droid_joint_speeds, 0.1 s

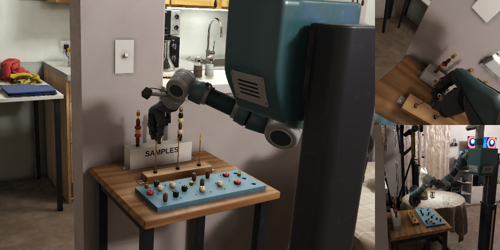R joints 35 11 -43 91 5 -80 43, 604 14 153, 5 0 -100, 100 1 5, 6, tips 15 35 124, 24 56 126, 6 57 125, -10 41 61, -22 40 55. Torso joints 837. Base. Camera -636 640 574, 83 -49 -26, -50 -86 5

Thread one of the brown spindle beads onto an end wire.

[-0.09, -0.01, -0.03, -0.14, -0.07, 0.20, 0.03, 1.00, 0.000, 0.000, 0.000, 0.000, 0.000, 0.000, 0.000, 0.000, 0.000, 0.000, 0.000, 0.000, 0.000, 0.000, 0.000, 0.000, 0.000, 0.000, 0.00]
